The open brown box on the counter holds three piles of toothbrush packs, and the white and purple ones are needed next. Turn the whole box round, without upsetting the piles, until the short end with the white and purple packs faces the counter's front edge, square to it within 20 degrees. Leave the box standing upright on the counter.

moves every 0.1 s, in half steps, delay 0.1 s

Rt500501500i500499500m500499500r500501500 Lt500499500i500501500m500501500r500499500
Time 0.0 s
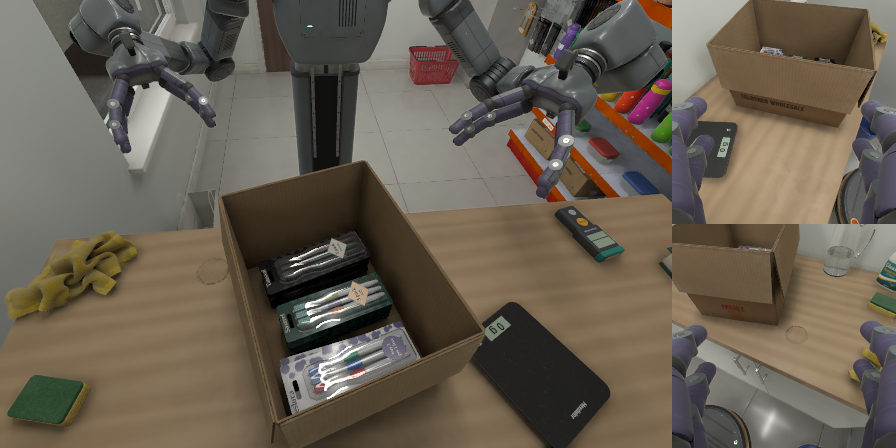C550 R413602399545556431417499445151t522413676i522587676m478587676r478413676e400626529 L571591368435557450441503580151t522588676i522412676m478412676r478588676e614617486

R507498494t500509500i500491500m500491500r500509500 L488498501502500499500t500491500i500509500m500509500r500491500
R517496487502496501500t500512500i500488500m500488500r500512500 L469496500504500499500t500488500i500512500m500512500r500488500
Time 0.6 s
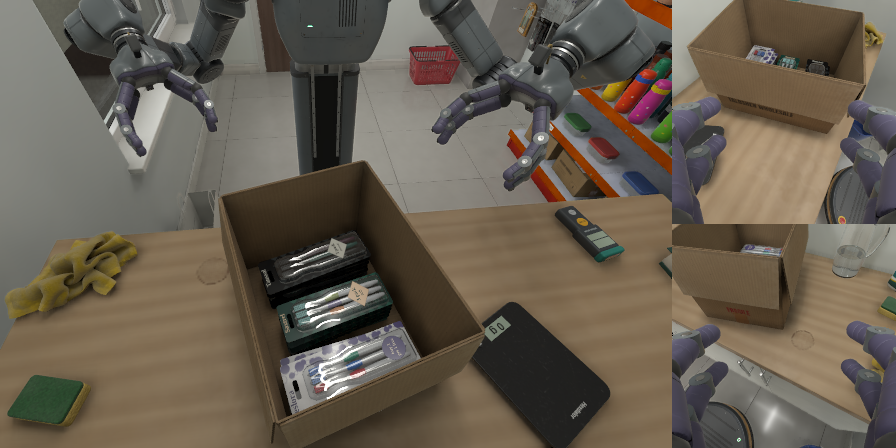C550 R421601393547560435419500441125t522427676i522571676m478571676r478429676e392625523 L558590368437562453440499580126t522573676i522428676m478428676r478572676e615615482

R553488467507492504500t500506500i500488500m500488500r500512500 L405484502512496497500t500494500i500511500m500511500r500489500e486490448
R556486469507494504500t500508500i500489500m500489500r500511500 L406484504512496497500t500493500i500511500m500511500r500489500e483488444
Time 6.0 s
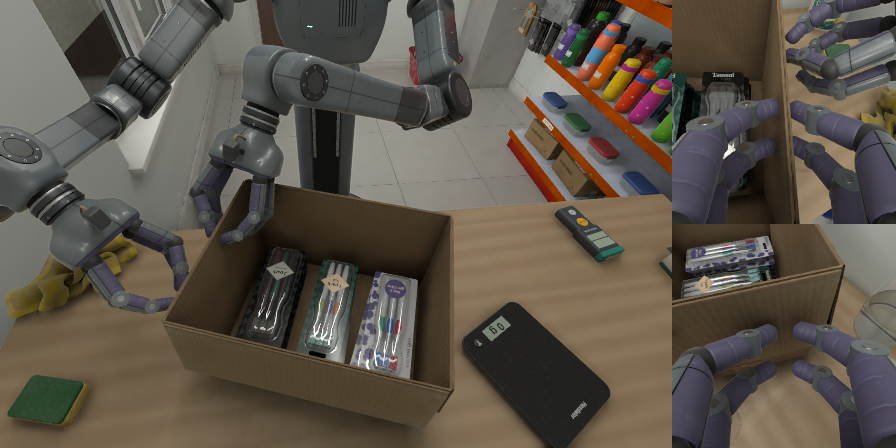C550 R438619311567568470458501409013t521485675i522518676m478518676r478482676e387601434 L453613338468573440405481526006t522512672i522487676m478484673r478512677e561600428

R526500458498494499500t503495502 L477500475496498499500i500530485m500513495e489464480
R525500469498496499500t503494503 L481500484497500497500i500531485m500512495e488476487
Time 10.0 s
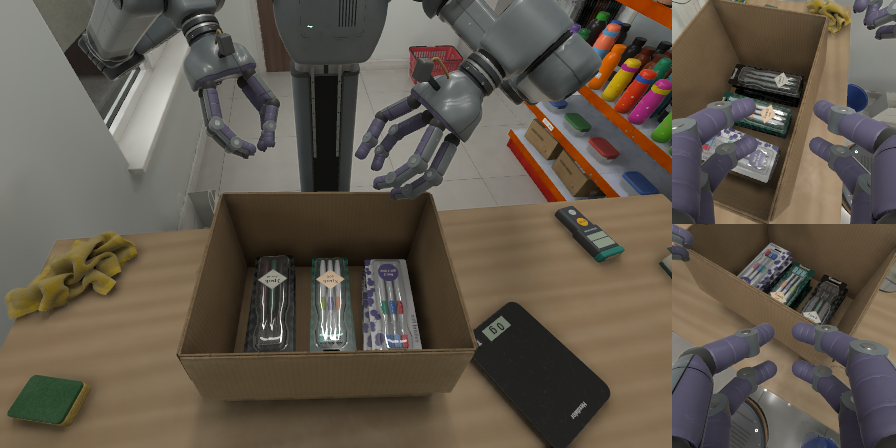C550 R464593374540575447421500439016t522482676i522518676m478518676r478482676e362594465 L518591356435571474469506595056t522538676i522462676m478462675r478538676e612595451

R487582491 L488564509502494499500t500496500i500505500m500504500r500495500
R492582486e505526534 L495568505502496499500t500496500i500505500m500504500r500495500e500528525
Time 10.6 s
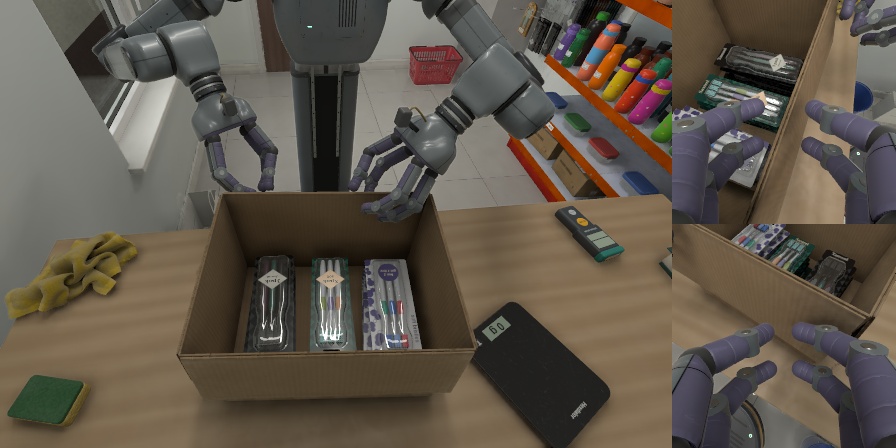C550 R461616369540575447421500439016t522482676i522518676m478518676r478482676e362599475 L516610358436572473465504594038t522529676i522471676m478469675r478529676e612603458

Lt500496500i500505500m500504500r500495500
Lt500496501i500505500m500504501r500495500
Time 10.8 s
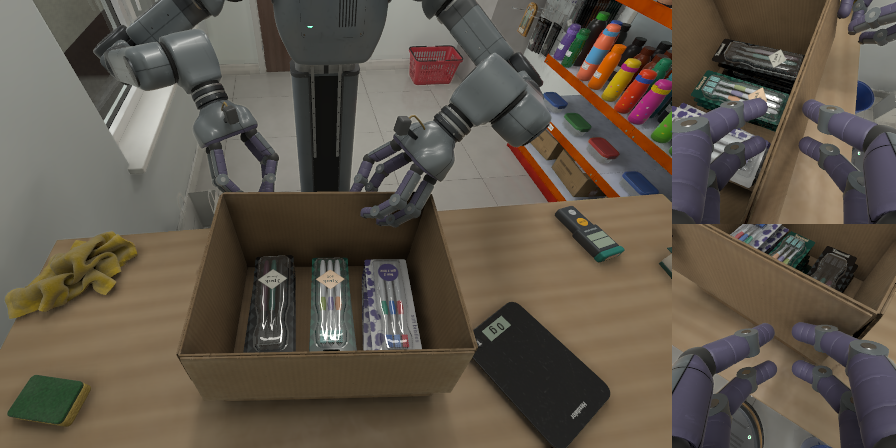C550 R461618369540575447421500439016t522482676i522518676m478518676r478482676e362600475 L516613358436572473465504593033t522527676i522474676m478472675r478526676e613603459

Lt500496501i500505500m500504501r500495500
Lt500495500i500505500m500504500r500495500
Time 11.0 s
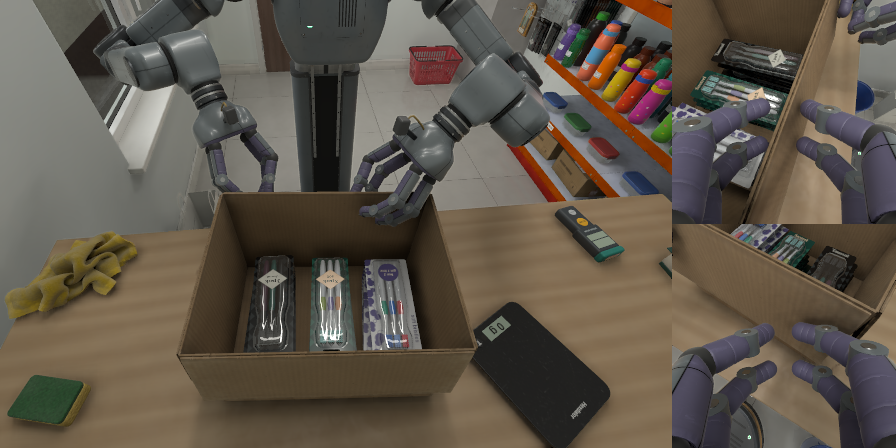C550 R461618369540575447421500439016t522482676i522518676m478518676r478482676e362600475 L516613358436572472465505593028t522524676i522477676m478474676r478523676e613603459

Lt500494500i500505500m500506500r500495500
Lt500499499i500505500m500506500r500495500
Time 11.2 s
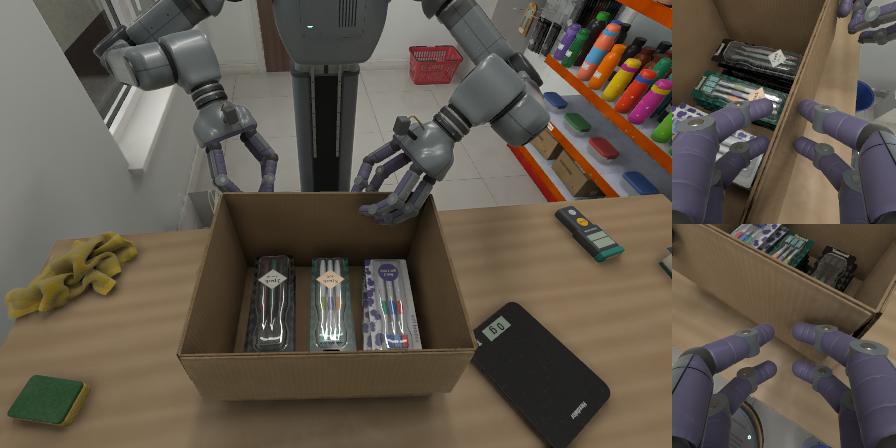C550 R461618369540575447421500439016t522482676i522518676m478518676r478482676e362600475 L516613358436572473465505593023t522522677i522480676m478476676r478520676e613603459

Li500505500m500505500r500495500
R497500497 L498500501i500505500m500506500r500498500
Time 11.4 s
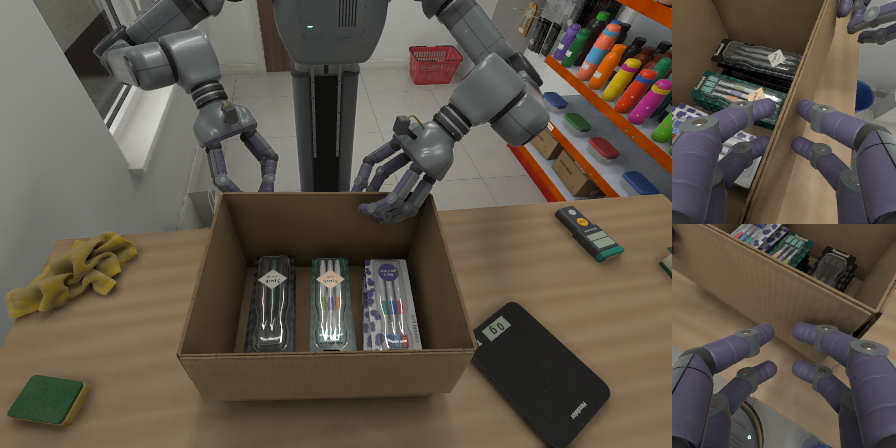C550 R461618369540575447421500439016t522482676i522518676m478518676r478482676e362600475 L516613358436572473465505594019t522521677i522483676m478480676r478518676e613603459

R493500489500498500500 L494500502500496500500i500506500m500506500r500500499
R485500481500496500500 L485500506502492499500i500506500m500501500
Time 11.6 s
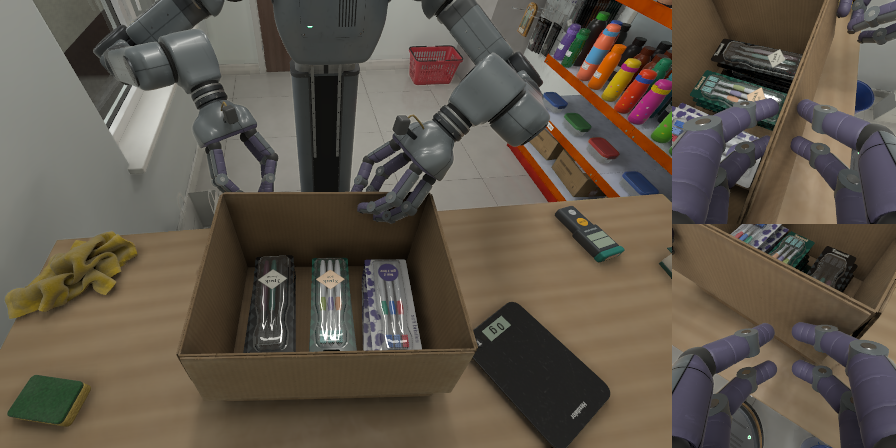C550 R461618369540575447421500439016t522482676i522518676m478518676r478482676e362600475 L516613358436572472465505593017t522522676i522486676m478482676r478517677e613603459

R478500471499496498500 L476500511504490499500i500506499
R469500461499494498500 L465500516504486501500i500501499m500504498r500499500
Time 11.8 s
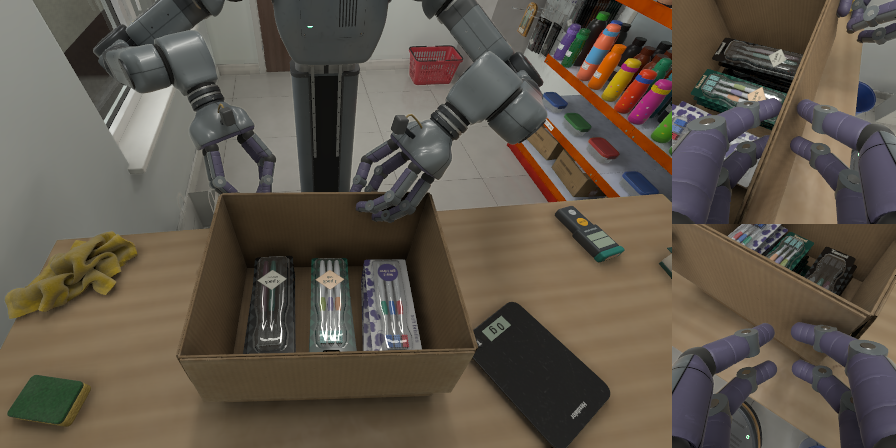C550 R460618367541575448422500438015t522482676i522516676m478518676r478482676e362599475 L515613358437572471462504592013t522521676i522489676m478482677r478517676e613603459

R462502452498492499500 L455500518504480501500t500493497i500511494m500516494r500489496
R462502444498490499500i500503501e509510487 L447500518504478501500t500486494i500521489m500526489r500479491
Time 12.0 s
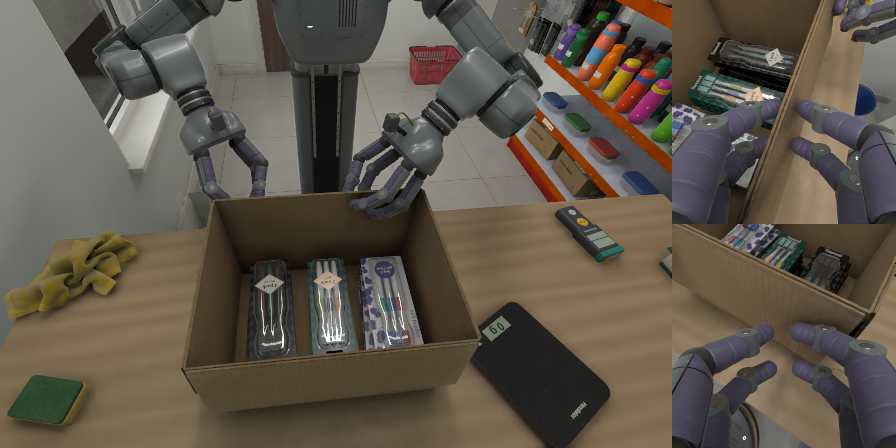C550 R456618363543574449423500436014t522482676i522516675m478518676r478482676e362599474 L512613360439573469457503590012t522521676i522490676m478481677r478517676e612603458

R463500437497488497500e515516477 L443498517506476500500t500482493i500526486m500530486r500474488
R466502433497488497500i500504501e518514468 L439498512507474502500t500485494r500474487
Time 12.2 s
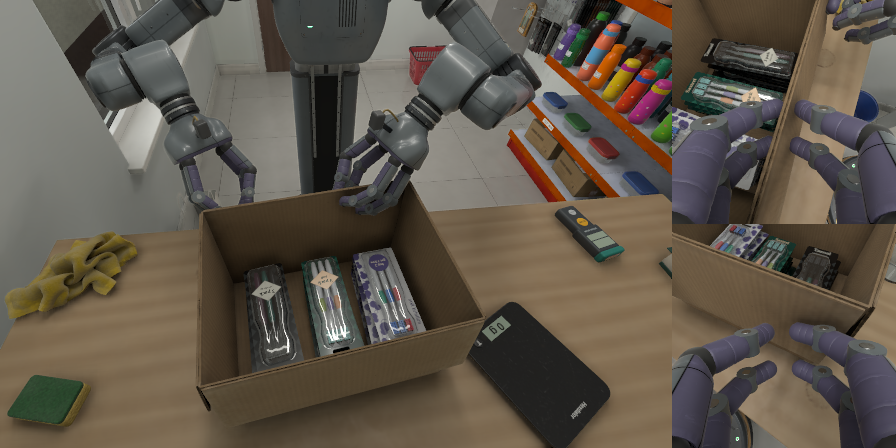C550 R452618357545574450425500433014t522482676i522515675m478518676r478482676e363600473 L506613361442573465450501586007t522518674i522492675m478485676r478515675e611604457

R471502429498490499500i500505501e523514461 L438498506505474503500r500473487
R479502427496490499500e527514454 L437498504505474503500
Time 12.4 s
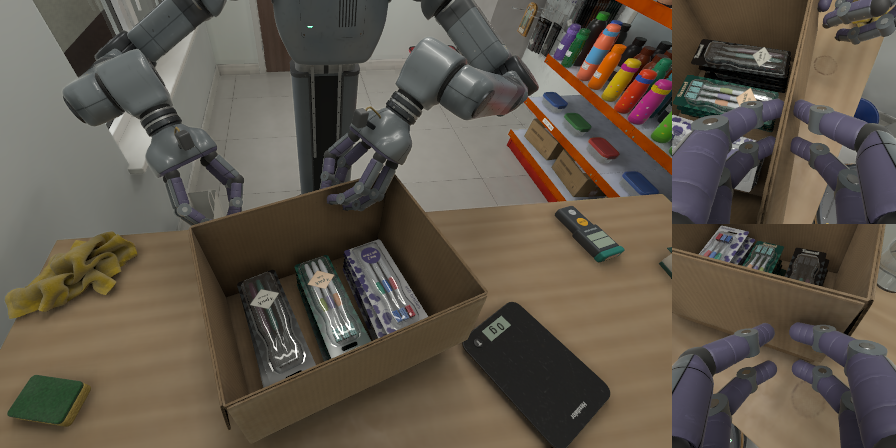C550 R447618348549572452430500429014t522482676i522515675m478518676r478482676e366602467 L498613362446574460439498579005t522516674i522492674m478486675r478515675e607604453

R484502426495490497500i500506502e532516448 L438498500505474503500m500525488
R488500424497490497500e537514443 L438498494503474505500
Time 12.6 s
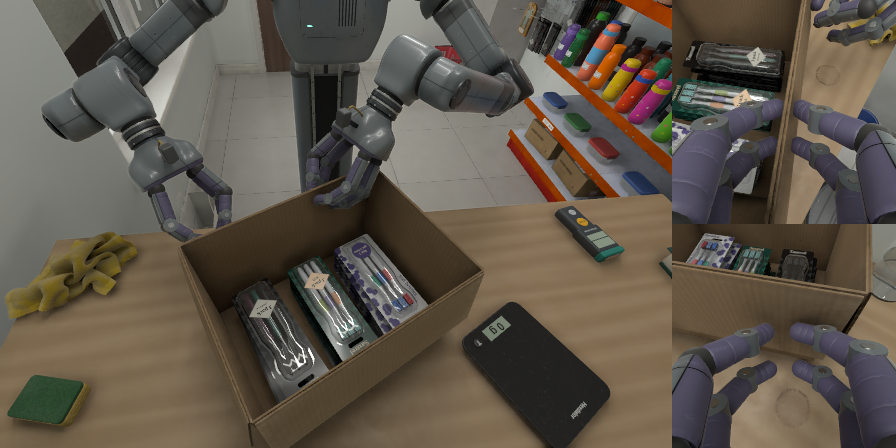C550 R445618342551572453432500427014t522482676i522516675m478518676r478482676e368603464 L494613362449574457433497574005t522516674i522492674m478487675r478516676e604605451

R494500423497490497500i500506503e540510440 L437498490503474505500
R498502422497488497500i500506503e545506436 L436498486503474503500m500522489r500472486
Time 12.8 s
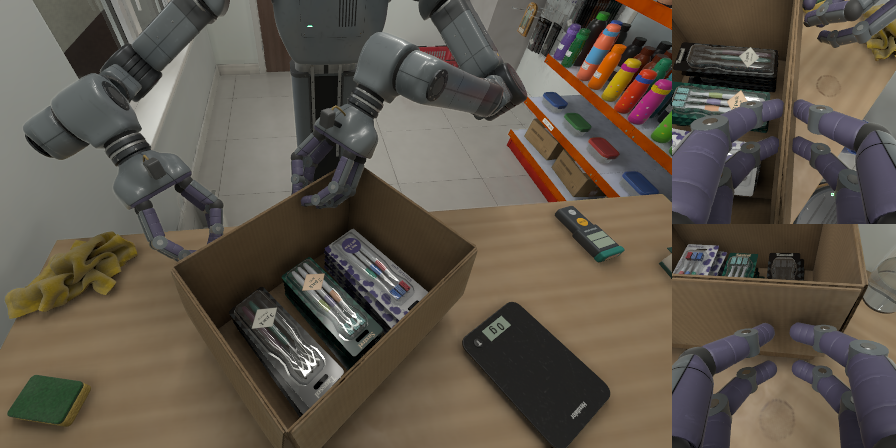C550 R444618333554571454435500424015t522482676i522516675m478518676r478482676e372605457 L487613361452574453425494566004t522516674i522492674m478488675r478517676e599606448

R502502423497488497500i500507503e549504435 L437498480503474505500e434508464
R509502425495490497500t501501500i500501500 L439498473502474506500e433506466
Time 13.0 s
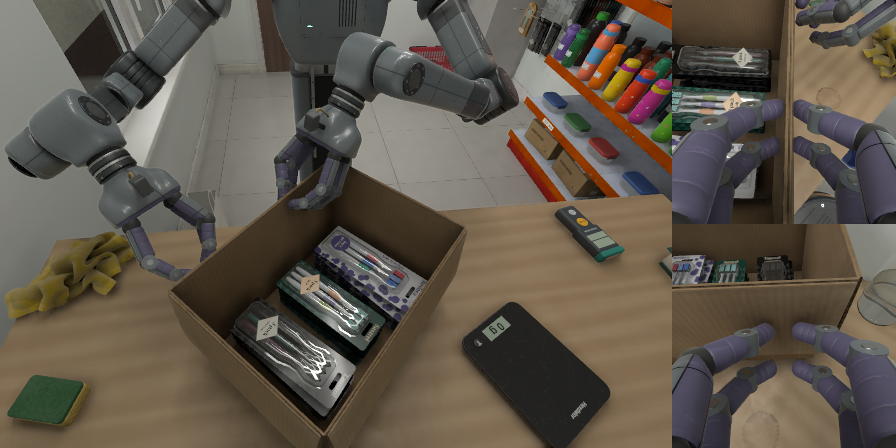C550 R443618325557569457439501421019t521482676i522520677m478518676r478482676e377605450 L481613359456574449418492557004t522516674i522492674m478489674r478518676e593606443

R517502425495490497500i500497498 L440498470500474506500i500524488m500520491r500470485e433500466
R524502425497490497500 L444496467499476504500e434496468
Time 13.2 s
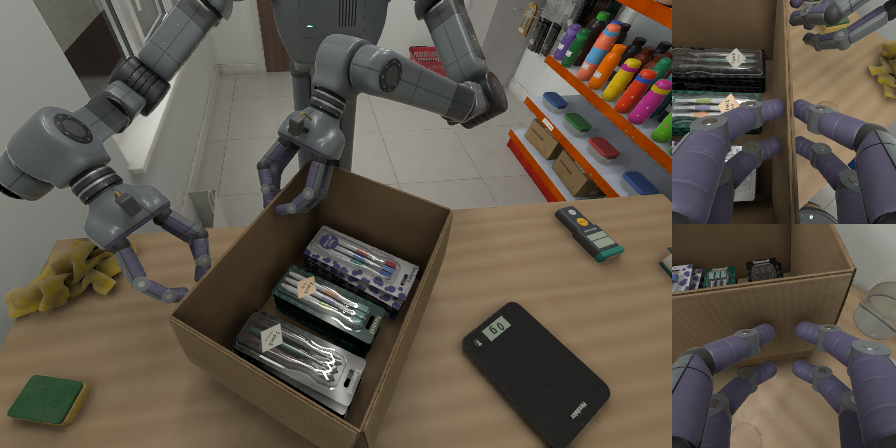C550 R444619317561568459443501418020t521482676i522522678m478518676r478482676e382605443 L475613355461574445413489547004t522516674i522492674m478490674r478518677e586607440

R531500428498490499500i500497499 L449496462499476504500t500488495m500518492
R534500433498490499500 L454496460500478506500e445484471
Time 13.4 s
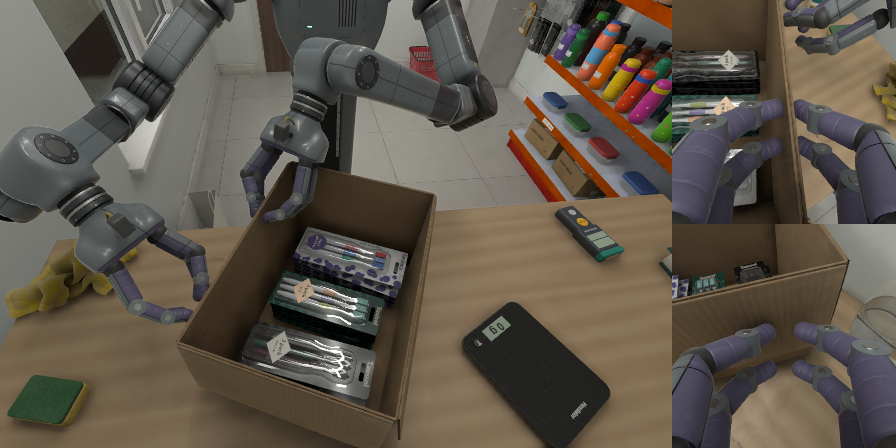C550 R446619309564567461448501415017t522483676i522519676m478518676r478482676e388604435 L469613351466573441408487537004t522515674i522492674m478491673r478519677e578607437

R537500443498492499500 L459496463497480505500m500515493e461470469
R535500453498494499500 L467496469497484503500e475460467
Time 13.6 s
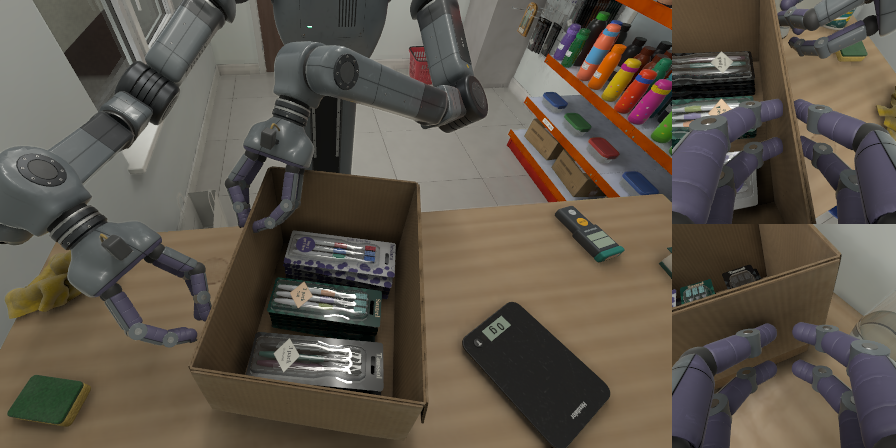C550 R450619300567566465453501412014t522485675i522518676m478518676r478482676e398598425 L464613344471571436404483524004t523515674i522492674m478492673r478520678e570604432

R531500463498494499500t502497501 L475496476499490502500i500524489r500467483e484458471
R526500474t502496501 L481496482498494501500e490464478
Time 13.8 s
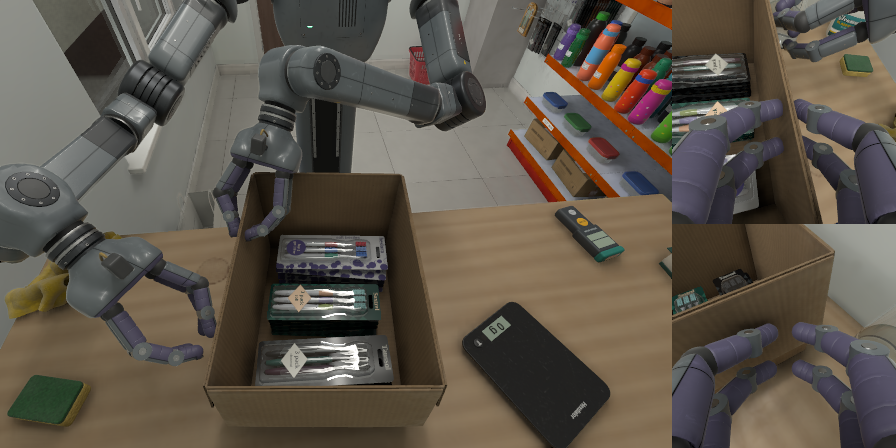C550 R453619295568565466455500410013t522486675i522518676m478518676r478482676e403595420 L462613340476570433403482516005t523515674i522491674m478492673r478520678e568600429

R523500484500500500500t502494502 L483496490500500500500m500514494r500466482e493472483
R516500492498500501500 L487496497500504500500e497482490
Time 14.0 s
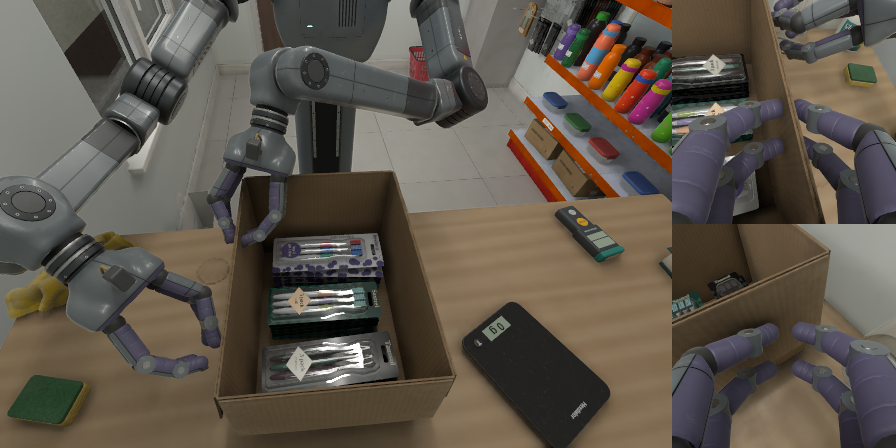C550 R454619293569565467457500410012t522486674i522518676m478518676r478482676e404594419 L461613338478570432403481512005t523515674i522491674m478492673r478521678e568598428

Rt501492503
Lm500513495
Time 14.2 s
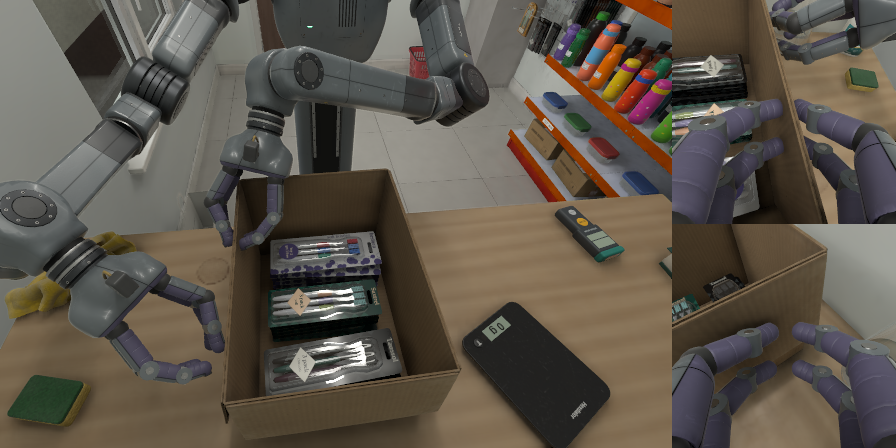C550 R455619291569564467457500410012t523486674i522518676m478518676r478482676e405593418 L461613337479569431402481510005t523515674i522491674m478492673r478521678e567596427

Rt501492503
Rt501490503i500501500m500501500r500499500 Lt499489495i500523490m500512496r500467483
R496494501t500480503i500509500m500510500r500490500 L491492506t500495498i500512496m500506498r500483493
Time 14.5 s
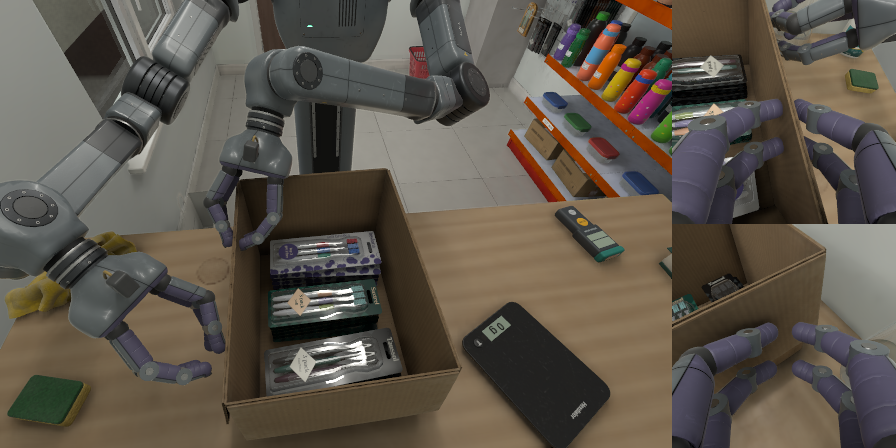C550 R455619291569564467457500410013t523485674i522518676m478518676r478482676e405593418 L461613337479569431402481510005t523515674i522491674m478492673r478520678e567596427

R478486502t500468502i500518500m500518500r500482500 L489486507t500501500i500501500m500500499r500501500e504482491
R465476507t500459500i500523500m500523500r500477500 L490470509t500502500i500499500m500498500r500502500e508464483
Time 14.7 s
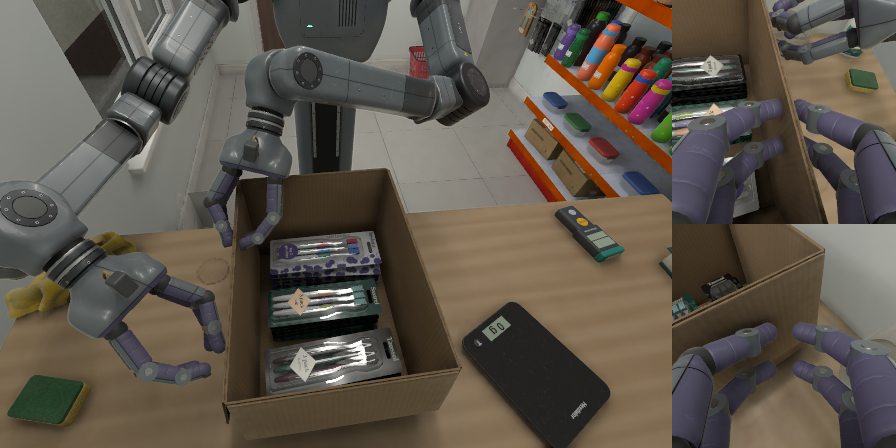C550 R455618291569564467457500410018t523482675i522519676m478519676r478481676e405593418 L461613337479569431402481510005t522515674i522491674m478492673r478521678e567596427

R456468514t500465498 L495450512t500503500i500498500m500497500r500502500e510458483
R454460521t500477497 L501432520t500504500i500499499m500497500r500504500e507464486
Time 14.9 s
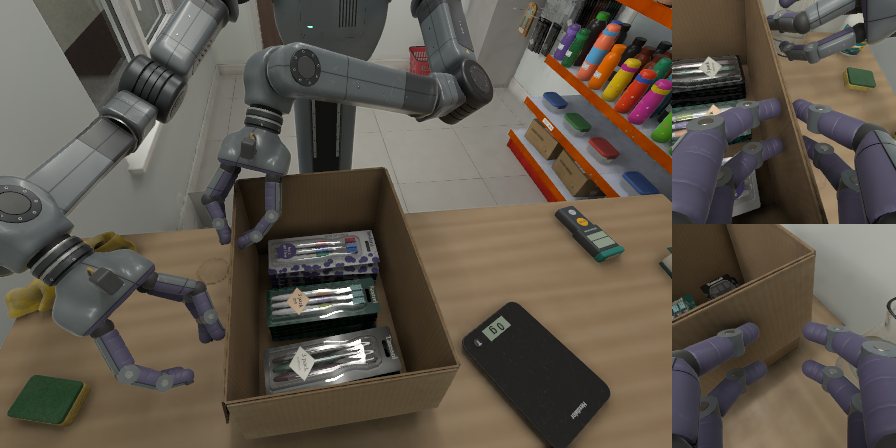C550 R451616291569564467457500410054t522459676i522533676m478533676r478467676e403592418 L460611338478569431403481512009t523516674i522487676m478490674r478522678e568593425

R455458526t500504500 L506422531t500509501i500488500m500488501r500507499e508470490
R459456532t500516501 L515428540502512499500t500518501i500479501m500478502r500513498e524480498
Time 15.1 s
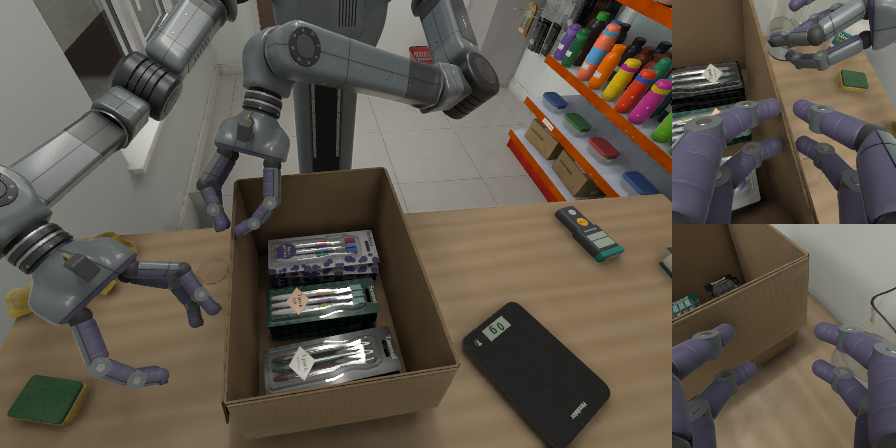C550 R446612293569564466457499410082t522440674i522541676m478541676r478459676e400591419 L460604340477569432403481513011t523518675i522487675m478489674r478523678e569589424

R460452537t500517502 L526440543502524499500t500525501i500472501m500471502r500519498e545490507
R467448546t500510501 L538454550500530500500t500528501i500470501m500469501r500524499e563502519
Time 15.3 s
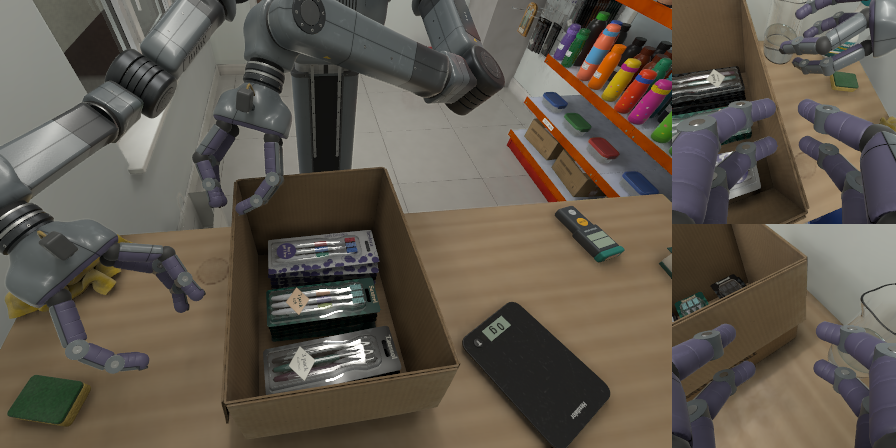C550 R441607297569564466456499410076t522447675i522542676m478542676r478458676e396591421 L461595344475570433403481517028t522526675i522478675m478480675r478529677e572586423

R471440553 L549462559500532500500i500477500m500476500r500520499
R475442554 L552472563500528500500m500485500r500512500
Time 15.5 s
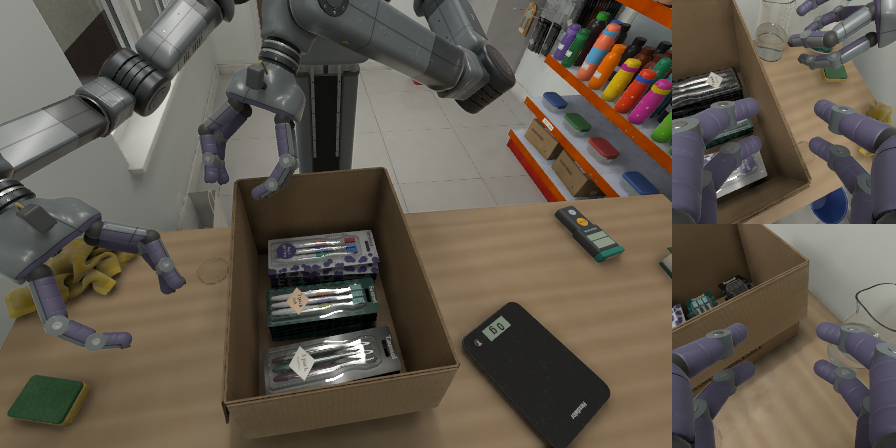C550 R437600303569564466456499410067t522456676i522542676m478542676r478458676e389592427 L466589351465569437407481531072t523548676i522456676m478457676r478545676e582587427

R479448553502498499500 L548482558500522500500
R485458543 L539492546502516499500
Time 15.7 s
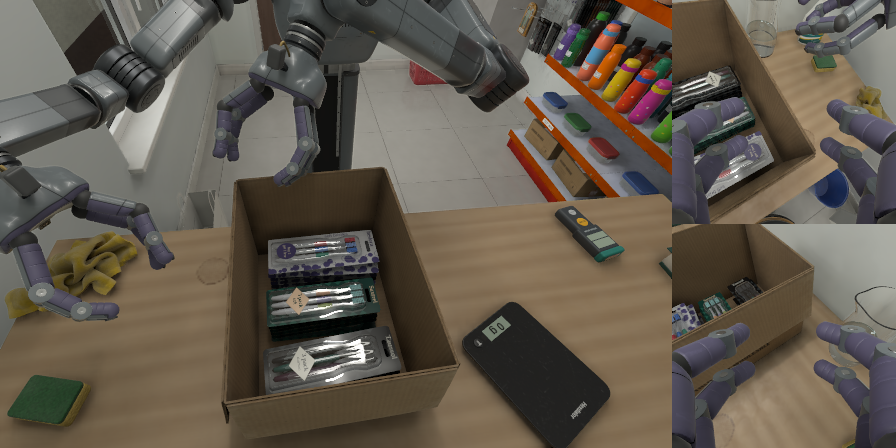C550 R434595308568565466456499410066t522457676i522542676m478542676r478458676e387592428 L470586357461569439409481538085t523553676i522449676m478449676r478552676e586587429

R487472530 L527496532502512499500
R494484516 L517500516502508499500
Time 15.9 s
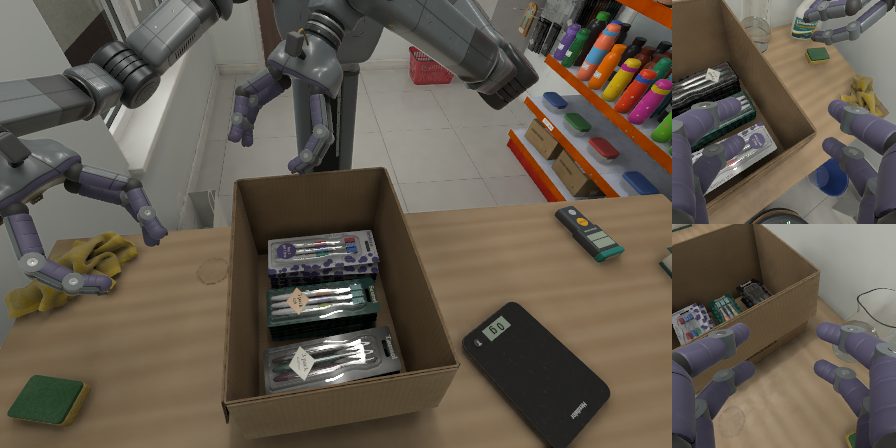C550 R433589313569565466456499410066t522457676i522542676m478542676r478458676e384592431 L475585362457569442412482544087t523553676i522447676m478447676r478553676e592588432

hold
L502502499
